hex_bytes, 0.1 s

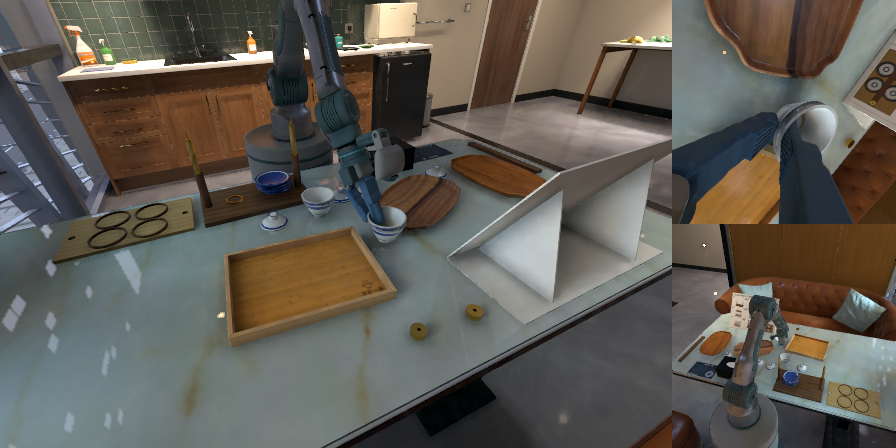R 81 392 592, 34 88 -33, 63 -48 -62, 10. Base. Camera 1187, -2 56 83, 100 3 0

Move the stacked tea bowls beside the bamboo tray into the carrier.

7CF812737800800800FFF800800800
